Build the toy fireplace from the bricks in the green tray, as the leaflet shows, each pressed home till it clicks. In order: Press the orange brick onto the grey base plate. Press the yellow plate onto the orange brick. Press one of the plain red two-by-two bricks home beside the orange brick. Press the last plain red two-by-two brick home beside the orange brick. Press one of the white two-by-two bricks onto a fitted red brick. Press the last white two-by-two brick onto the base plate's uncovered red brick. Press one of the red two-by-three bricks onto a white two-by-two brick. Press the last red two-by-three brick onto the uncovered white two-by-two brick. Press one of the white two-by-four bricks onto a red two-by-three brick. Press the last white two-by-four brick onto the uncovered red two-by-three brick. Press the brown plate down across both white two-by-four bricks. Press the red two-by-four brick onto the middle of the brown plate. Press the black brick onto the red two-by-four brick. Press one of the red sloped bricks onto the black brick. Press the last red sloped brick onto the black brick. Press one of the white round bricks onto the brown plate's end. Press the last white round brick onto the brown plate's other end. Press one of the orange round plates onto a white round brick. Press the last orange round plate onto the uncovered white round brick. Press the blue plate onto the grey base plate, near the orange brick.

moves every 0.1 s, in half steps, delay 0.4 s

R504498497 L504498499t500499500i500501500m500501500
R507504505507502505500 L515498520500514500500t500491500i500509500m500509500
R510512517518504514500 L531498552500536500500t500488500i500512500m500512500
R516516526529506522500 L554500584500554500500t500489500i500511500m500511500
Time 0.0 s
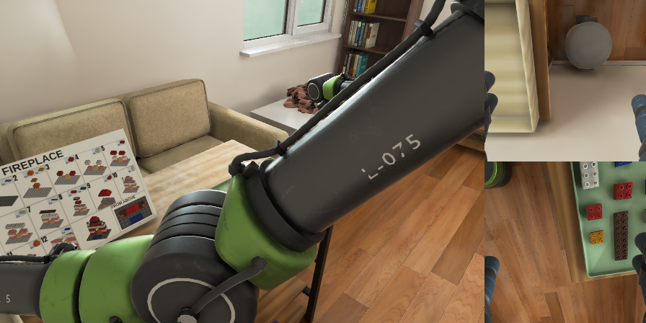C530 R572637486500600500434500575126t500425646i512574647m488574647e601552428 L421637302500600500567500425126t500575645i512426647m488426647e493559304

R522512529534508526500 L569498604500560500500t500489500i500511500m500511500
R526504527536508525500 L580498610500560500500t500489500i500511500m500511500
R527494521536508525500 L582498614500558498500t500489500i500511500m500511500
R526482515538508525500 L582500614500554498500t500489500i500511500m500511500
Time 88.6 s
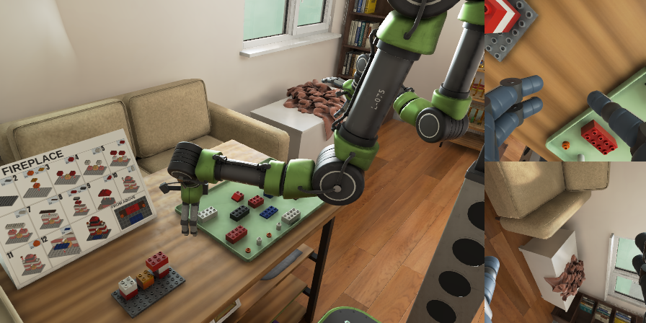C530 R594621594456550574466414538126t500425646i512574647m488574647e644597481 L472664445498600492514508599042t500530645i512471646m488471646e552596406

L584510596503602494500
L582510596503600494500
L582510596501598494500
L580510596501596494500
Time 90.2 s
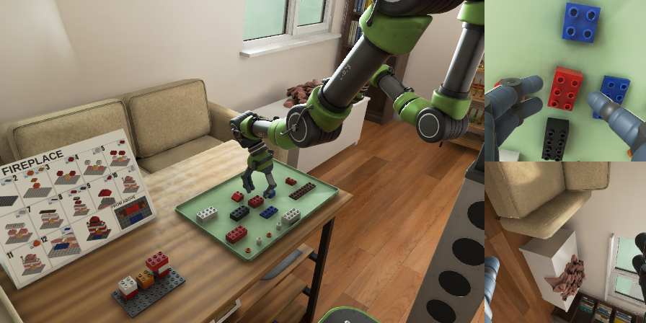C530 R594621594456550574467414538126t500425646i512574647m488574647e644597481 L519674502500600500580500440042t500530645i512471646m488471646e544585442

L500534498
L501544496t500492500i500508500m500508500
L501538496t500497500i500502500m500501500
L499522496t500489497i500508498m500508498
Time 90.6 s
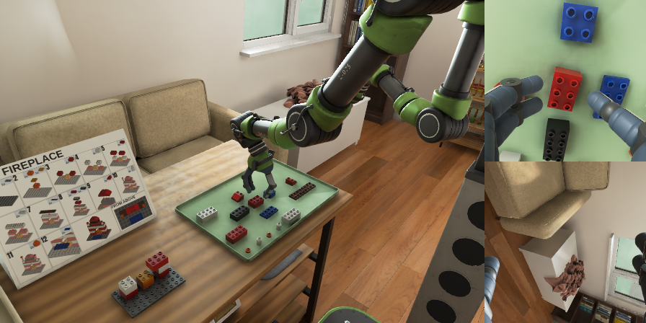C530 R594621594456550574467414538126t500425646i512574647m488574647e644597481 L519674502500600500580500440042t500530645i512471646m488471646e544584443

Lt500495500i500505500m500504500
L500502498i500504501
Lt500500501i500499501m500500501
L502496498t500490496i500506498m500507498
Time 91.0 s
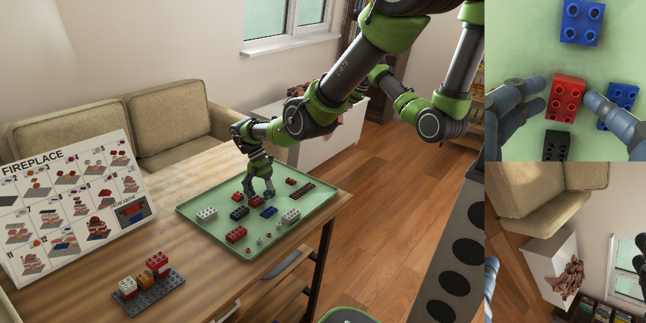C530 R594621594456550574467414538126t500425646i512574647m488574647e644597481 L519680502500600500580500440034t500526646i512475646m488475646e542582447

L502486498t500480491i500514494m500515495
L502470498t500476489i500519493m500520493
L500454498
L501454496i500520493m500521493
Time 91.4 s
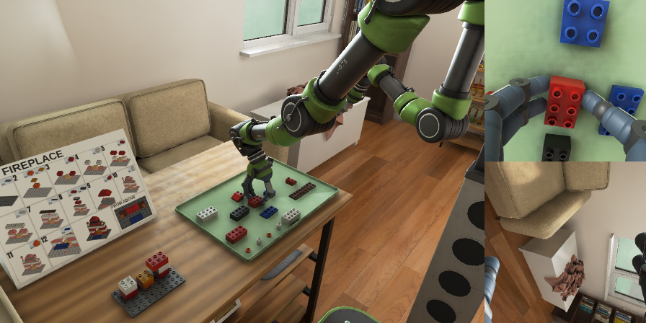C530 R594621594456550574467414538126t500425646i512574647m488574647e644597481 L519681502500600500580500440030t500523646i512478647m488476647e541581448

L501468496t500478491
hold
hold
hold
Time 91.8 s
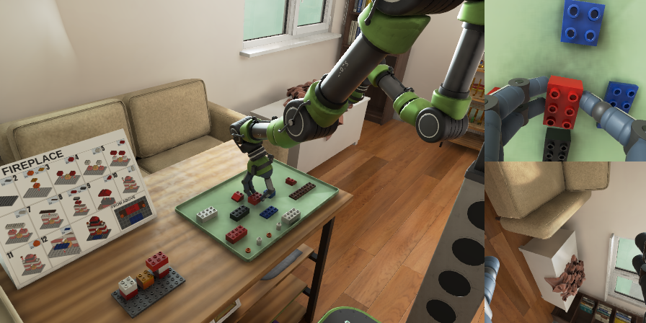C530 R594621594456550574466414538126t500425646i512574647m488574647e644597481 L519678502500600500580500440026t500520644i512478646m488476646e543583445

L470484476505468503500
L441468450507436505500
L424464415505414505500
L421470396502410502500
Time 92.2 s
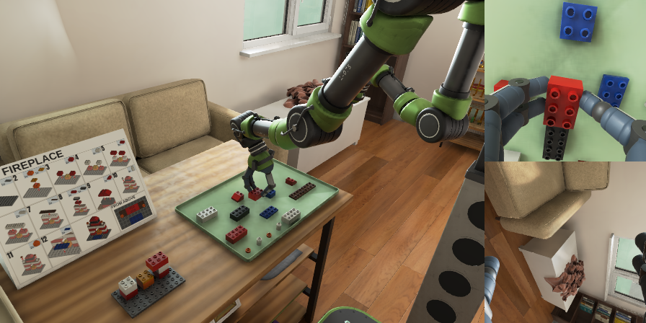C530 R594621594456550574467414538126t500425646i512574647m488574647e644597481 L520674502500600500580500440026t500520644i512478646m488476646e544585442

L422478387500412500500
L418482388500412498500
L414484391498412498500
L412486391498410498500
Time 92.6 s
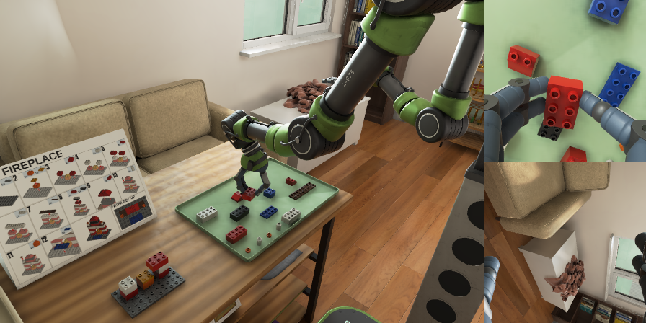C530 R594621594456550574467414538126t500425646i512574647m488574647e644597481 L512670495497600502594503465026t500520644i512478646m488476646e545589432

L413486393498410498500
L411486393498408500500
L411486393498408498500
L411484393496406499500
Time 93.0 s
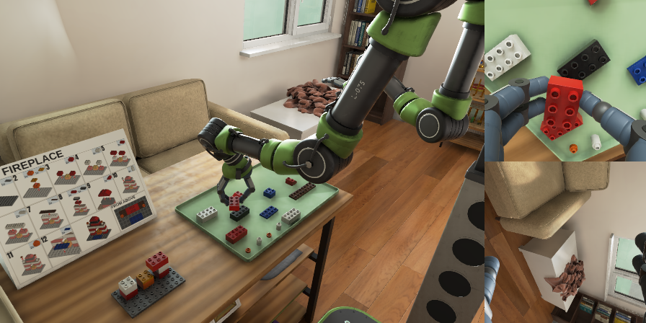C530 R594621594456550574467414538126t500425646i512574647m488574647e644597481 L498667476497600501599502517026t500520644i512478646m488476646e547593418

L411484393496406499500
L411484393496406499500
L411484393498406498500
L411484393498408498500
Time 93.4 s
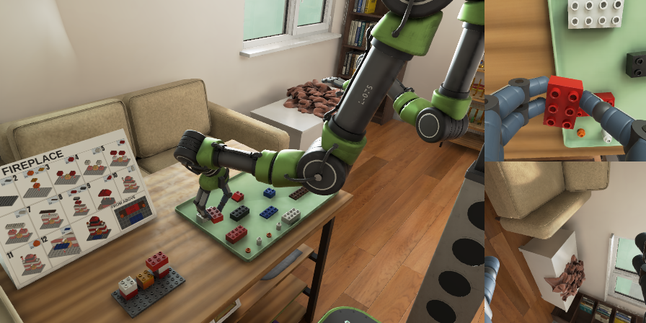C530 R594621594456550574467414538126t500425646i512574647m488574647e644597481 L482664458499600499575502566026t500520644i512478646m488476646e547595411

L411484393498408500500
L411484393496410501500
L409486395496412503500
L409490395496416503500
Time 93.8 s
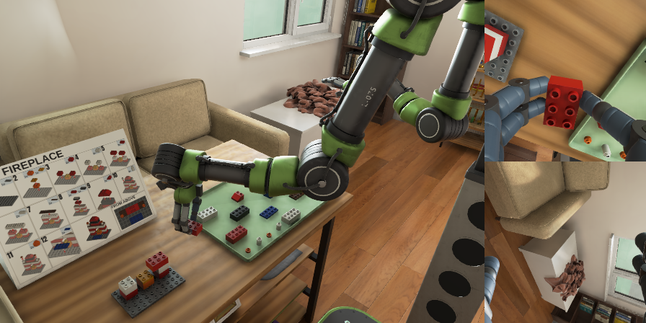C530 R594621594456550574466414538126t500425646i512574647m488574647e644597481 L467662440503600497529502596026t500520644i512478646m488476646e544594406

L411508397497418505500
L422528400495422505500i500521492m500522492
L441550423493430505500
L461560453494442503500
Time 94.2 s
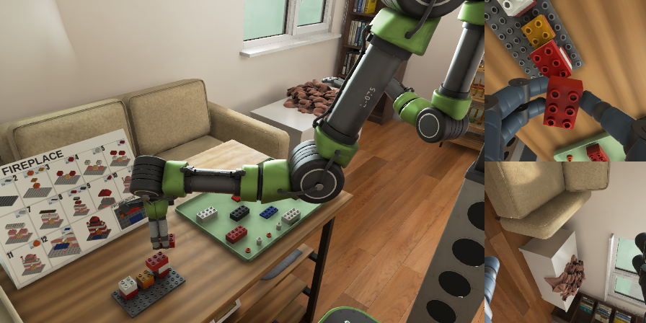C530 R594621594456550574466414538126t500425646i512574647m488574647e644597481 L451659421505600498475503597026t500520644i512478646m488476646e538593402

L483548480496464501500
hold
L500508500
hold
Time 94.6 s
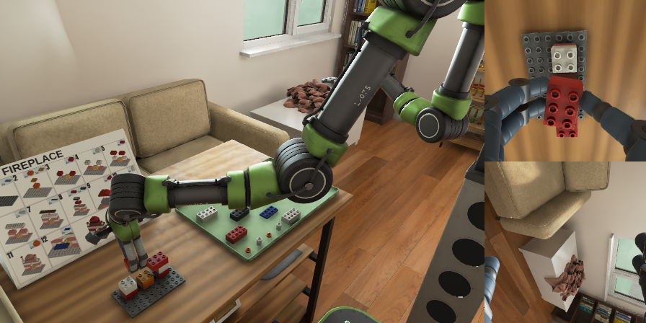C530 R594621594456550574466414538126t500425646i512574647m488574647e644597481 L437663405505600499433504574026t500520644i512478646m488477646e531590398

L502498500498500502500
L502498500
hold
hold
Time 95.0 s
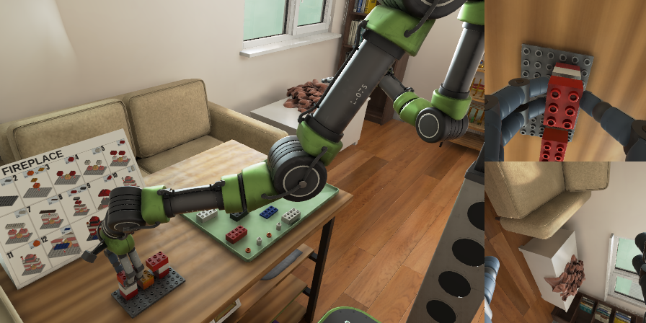C530 R594621594456550574466414538126t500425646i512574647m488574647e644597481 L435669402505600498422505563026t500520644i512478646m488477646e528589398

hold
hold
L504498499
hold
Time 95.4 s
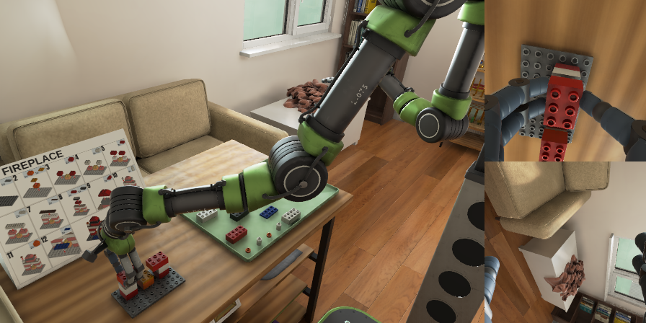C530 R594621594456550574466414538126t500425646i512574647m488574647e644597481 L435669402504600498422505563026t500520644i512478646m488477646e529589398

Lt500479492
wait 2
L502502500
L502504500
L502504500
L502504500
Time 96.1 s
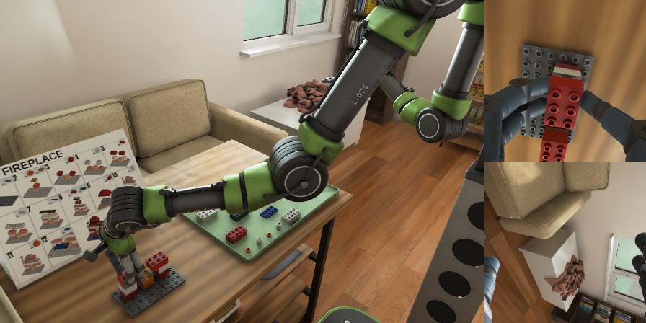C530 R594621594456550574466414538126t500425646i512574647m488574647e644597481 L435670402504600497422505563026t500521644i512479646m488477646e529589398

L502504500
L502504500
L504506499
L504510499
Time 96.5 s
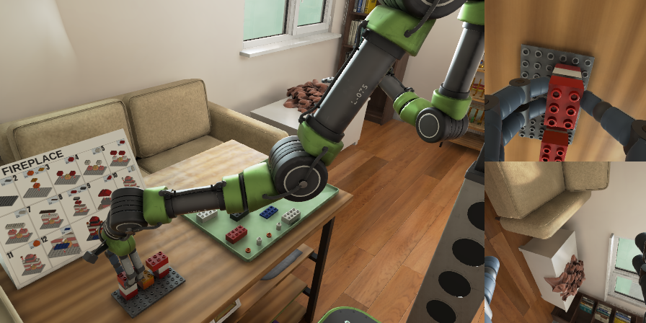C530 R594621594456550574466414538126t500425646i512574647m488574647e644597481 L435670402504600497422505563026t500521644i512479646m488477646e529589398

L504514499
L504516499
L504520499
L504520499
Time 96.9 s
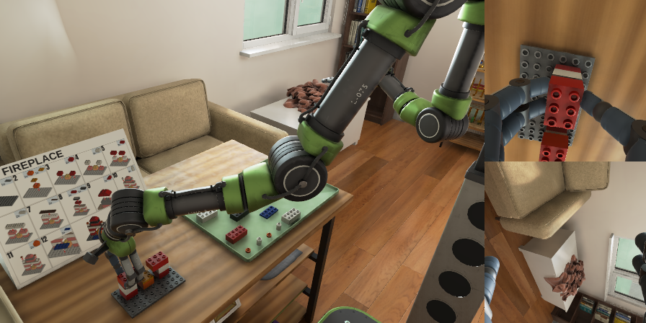C530 R594621594456550574466414538126t500425646i512574647m488574647e644597481 L435671402504600497422505563026t500521644i512479646m488477646e529589398

hold
L506518499t500477490i500519494m500519494
hold
hold
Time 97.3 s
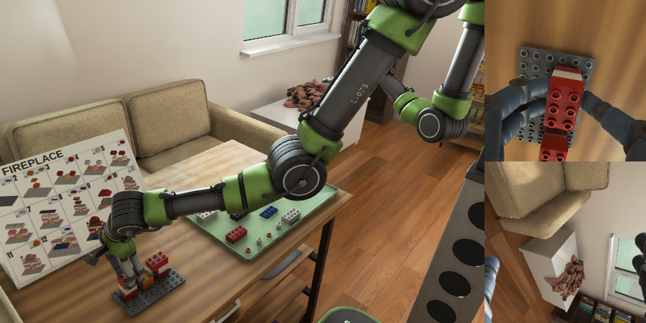C530 R594621594456550574467414538126t500425646i512574647m488574647e644597481 L435672402504600497422505563025t500520644i512479646m488477646e528589398

L506508497t500488496i500510497m500511497
L506500497t500501500i500501500m500501500
L504500497t500502500i500499500m500499500
L504498499t500502500i500498500m500498500
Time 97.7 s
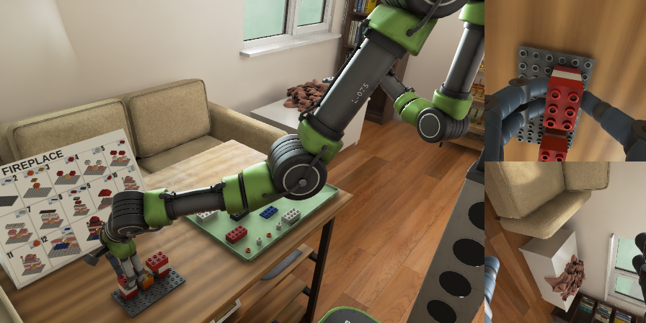C530 R594621594456550574467414538126t500425646i512574647m488574647e644597481 L435672402504600497422504563025t500520643i512478646m488476646e528589398

L504486499t500503500i500497500m500497500
L506470501500504500500t500500501i500499500m500499500
L516452512500528498500t500505501i500496500m500497500
L532446524499554496500t500505501i500496500
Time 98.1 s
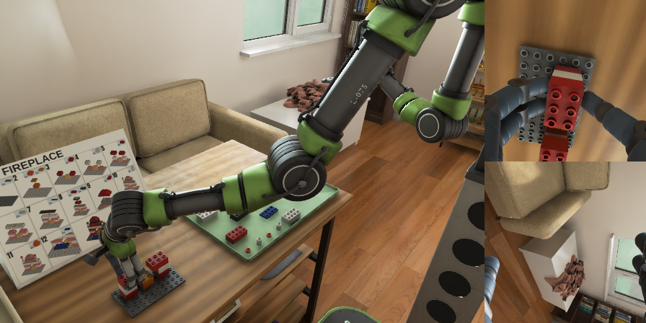C530 R594621594456550574466414538126t500425646i512574647m488574647e644597481 L435672402504600497422505563030t500523644i512477646m488475646e528589398

L547454536499578494500t500505500
L562470542497590496500t500503500i500498500
L571486547496598499500m500499500
L573496549494602501500
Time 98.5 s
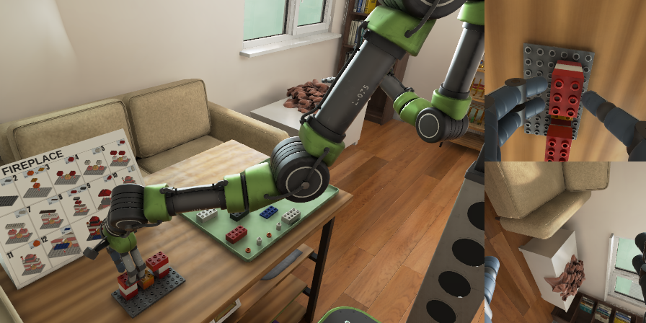C530 R594621594456550574466414538126t500425646i512574647m488574647e644597481 L436667403505600497428506569035t500526645i512474646m488473646e530590398

L573500551494606503500
L573504551492610503500t500501501
L573504551493612505500
L571506549491614507500i500499500
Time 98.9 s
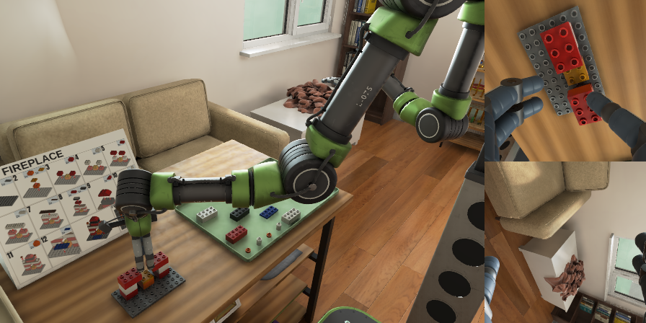C530 R594621594456550574466414538126t500425646i512574647m488574647e644597481 L446662410503600492473509596041t500530645i512471646m488471646e534591400

L571506549489612510500
L571506549489612510500
L573506549487612512500
L573506549488612514500
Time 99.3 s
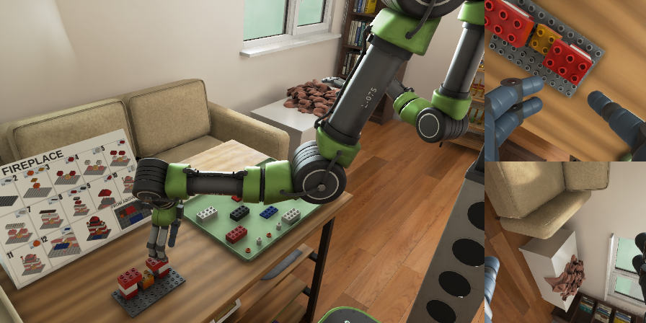C530 R594621594456550574466414538126t500425646i512574647m488574647e644597481 L458663419493599488536514592043t500531646i512471646m488471646e540593403

L571506547488612514500
L571504547488612514500
L569504547487612512500
L569506545485612510500
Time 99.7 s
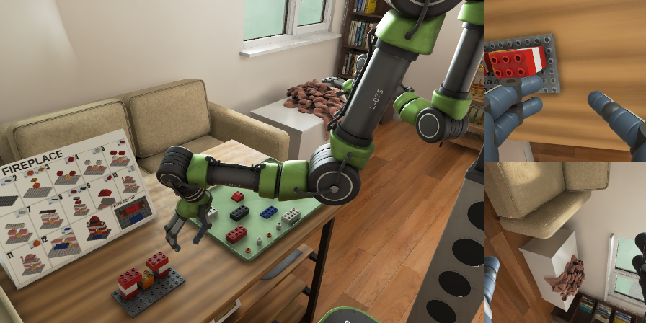C530 R594621594456550574466414538126t500425646i512574647m488574647e644597481 L470664427478597491584524549043t500531646i512470646m488471646e550596405

L569506545484612504500
L569506545484612500500
L569504545483612494500
L569504545481612493500
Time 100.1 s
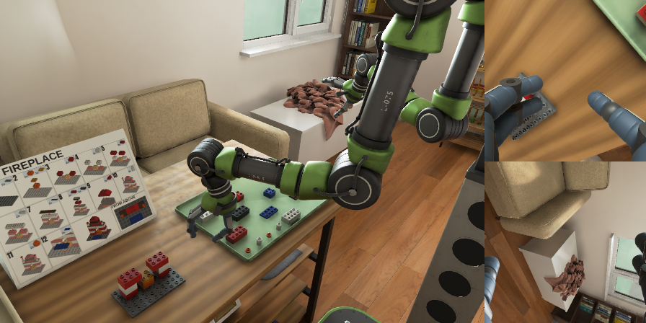C530 R594621594456550574466414538126t500425646i512574647m488574647e644597481 L481665436467594502593533485043t500531646i512470646m488471646e561597404

L569504545481612491500
L567504545481612491500
L567504545481612491500
L567504547483612492500
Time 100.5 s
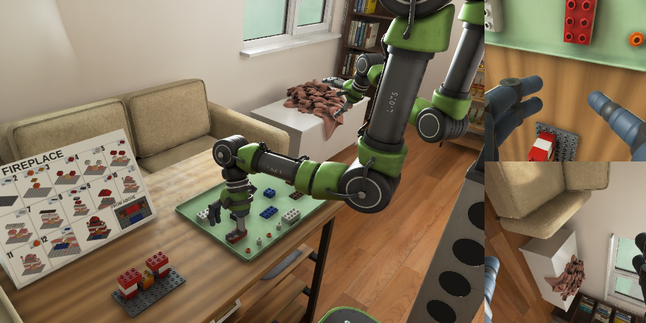C530 R594621594456550574466414538126t500425646i512574647m488574647e644597481 L493666444473595513563528427043t500531646i512470646m488471646e567597401

L567504547483612494500
L567504547485612494500
L567506547487614496500
L567506547490614497500
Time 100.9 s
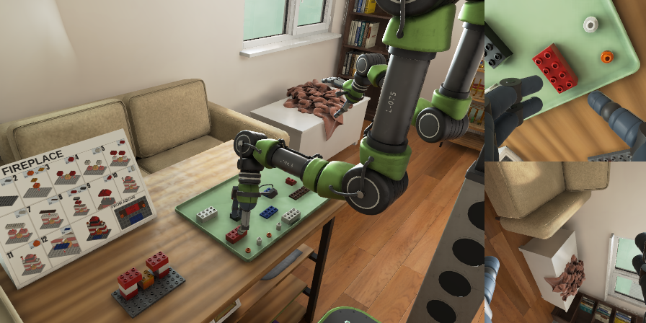C530 R594621594456550574466414538126t500425646i512574647m488574647e644597481 L505667452488598515504516401043t500531646i512470646m488471646e569597399

L567506547490614499500
L569504547492612499500
L569504547492612501500
L569504547494610501500
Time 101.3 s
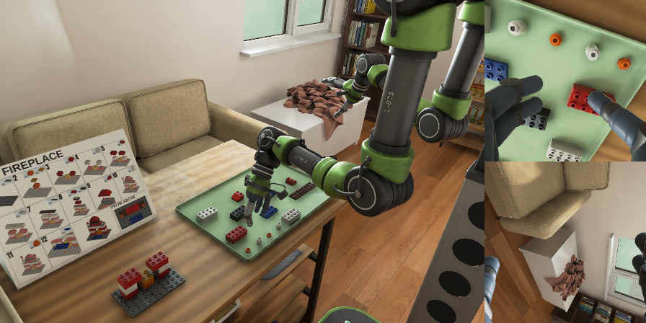C530 R594621594456550574467414538126t500425646i512574647m488574647e644597481 L517668461500600510441508419043t500531646i512470646m488471646e570597397

L569504549496608503500
L569506549498604502500
L569508549503598504500
L567512545504592501500
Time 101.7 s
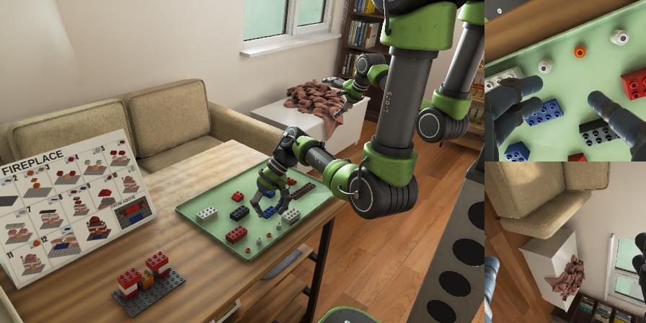C530 R594621594456550574467414538126t500425646i512574647m488574647e644597481 L528669469504600502404504473043t500531646i512470646m488471646e570597393

L560518540504584501500
L551524531504574501500
L533520520504548501500
L517512508502524500500
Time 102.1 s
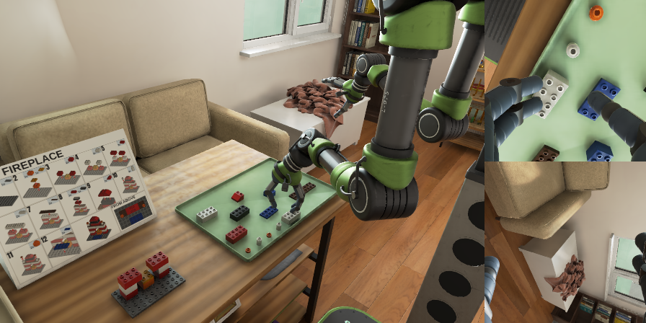C530 R594621594456550574467414538126t500425646i512574647m488574647e644597481 L540670478502600498406502534043t500531646i512470646m488471646e569597390

hold
hold
hold
hold
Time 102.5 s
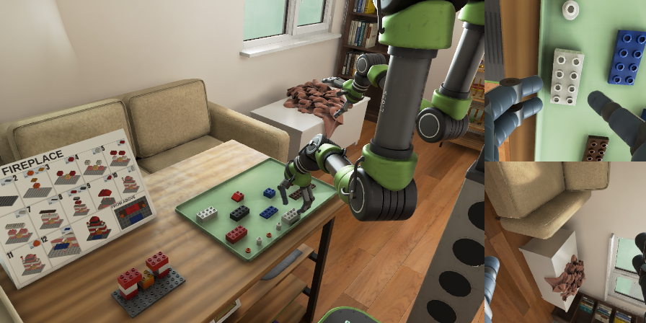C530 R594621594456550574467414538126t500425646i512574647m488574647e644597481 L548674483500600499426500567043t500531646i512470646m488471646e568597389

hold
L500500498
L498500498
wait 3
L498522500
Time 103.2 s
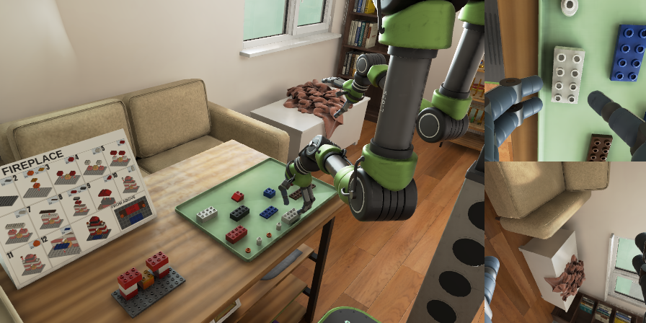C530 R594621594456550574467414538126t500425646i512574647m488574647e644597481 L548674483500600499427501569043t500531646i512470646m488471646e568597388

L496544503t500495500i500504501m500503501
L496546503t500489500i500511501m500511501
L498532500t500493498i500505499m500505499
L500516498t500497500i500503500m500503500
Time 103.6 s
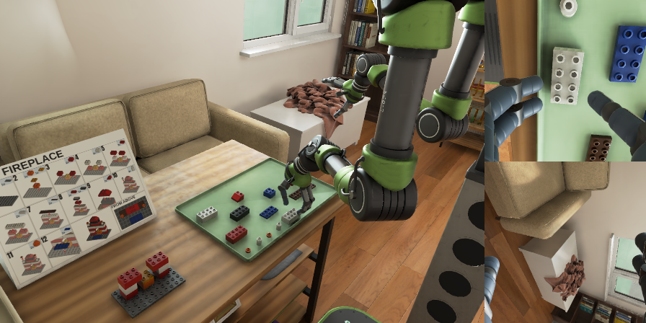C530 R594621594456550574467414538126t500425646i512574647m488574647e644597481 L548674483500600499427501569043t500531646i512470646m488471646e568597389

Lt500496499i500504499m500504499
L500502498t500486496i500513497m500512497
L500498498t500476490i500520493m500519493
L500490498t500474488i500521492m500521492
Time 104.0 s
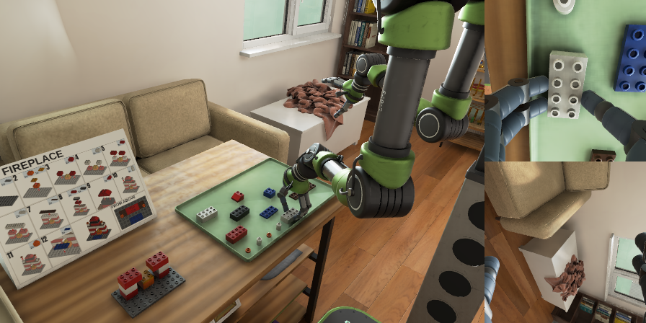C530 R594621594456550574466414538126t500425646i512574647m488574647e644597481 L547681484500600499427501569030t500523645i512477647m488477647e568597391

L500478498
L500462498t500476489i500521492
L502452498
L502460498
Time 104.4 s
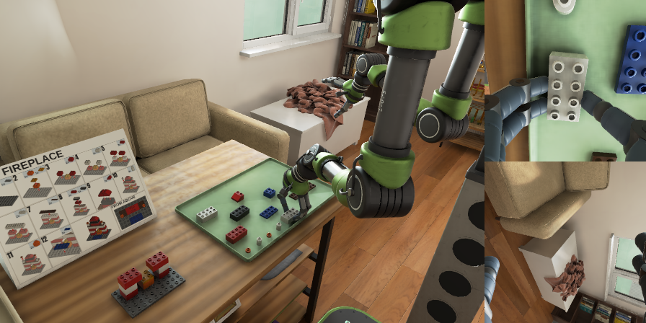C530 R594621594456550574467414538126t500425646i512574647m488574647e644597481 L547682484500600499427501569026t500521645i512478646m488478646e568597391

hold
hold
hold
hold
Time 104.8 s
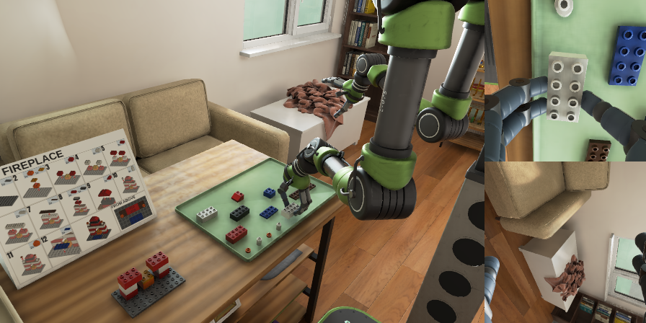C530 R594621594456550574467414538126t500425646i512574647m488574647e644597481 L547675484500600499427500569025t500521644i512478646m488478646e568597390

L480484487500472500500
L460472473500446498500
L445468463499422496500
L444476457501412494500
L444484457501406494500
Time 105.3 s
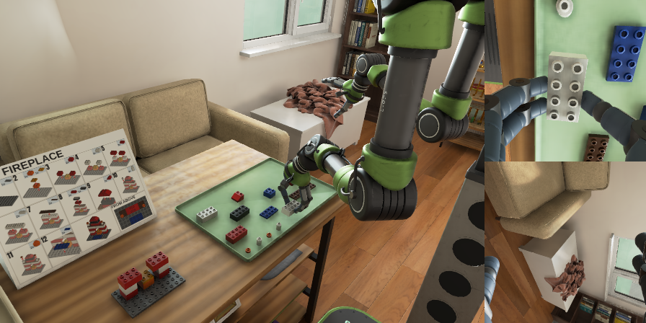C530 R594621594456550574466414538126t500425646i512574647m488574647e644597481 L547674484500600499427501569025t500521644i512478646m488478646e568597389

L444488457503400494500
L442490459507396495500
L442492457509392495500
L444494457509388495500
